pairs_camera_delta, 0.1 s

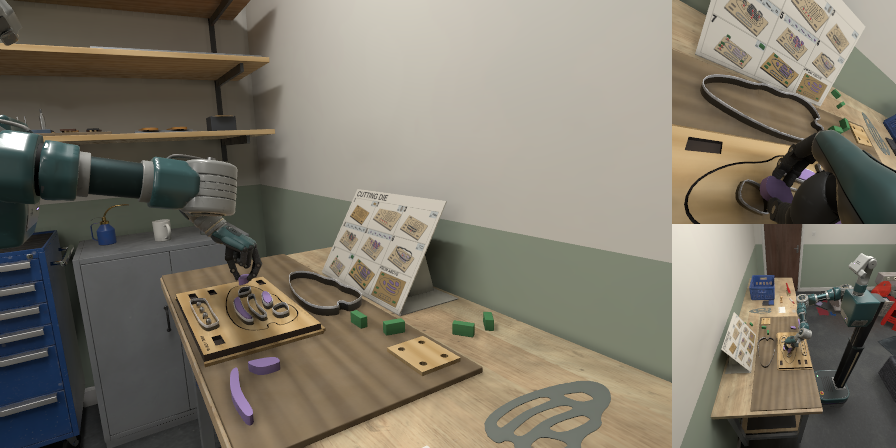R -241 134 1084, 5 98 17, 100 -5 -3, 18, tips 15 29 124, 24 62 125, 6 62 125, -10 43 56, -22 42 51. Base. Camera 416, -5 -98 -19

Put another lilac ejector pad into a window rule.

position x=-3 y=+11 z=+16 rotation rx=+0.3 ry=-0.1 rz=-0.1 grip=-15 thumb thumb_x=+2 thumb_y=+16 thumb_z=-5 index index_x=-1 index_y=-8 index_z=-2 middle middle_x=-1 middle_y=-8 middle_z=-3 ring ring_x=+0 ring_y=+0 ring_z=+0 little little_x=+1 little_y=+0 little_z=+0 | base forward=+0 left=+0 turn_left=+0.0
